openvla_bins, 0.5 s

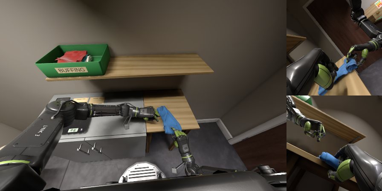R 193 243 640, -30 -39 87, -3 -91 -41, 20, tips 15 23 124, 15 74 125, 6 43 74, -10 40 66, -21 39 60. L 91 161 623, 66 52 53, -75 40 53, 0, tips 21 -44 80, 18 -48 125, 6 -43 74, -10 -40 66, -22 -38 60. Base. Camera 1441, 0 -67 -74

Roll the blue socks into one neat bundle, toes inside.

128 126 126 136 128 128 30 128 131 128 128 123 128 128 128 128 128 128 128 128 128 127 128 128 128 128 128 128 0 128 128 128 128 128 128 128 128 128 128 128 128 128 128 128 128 128 128
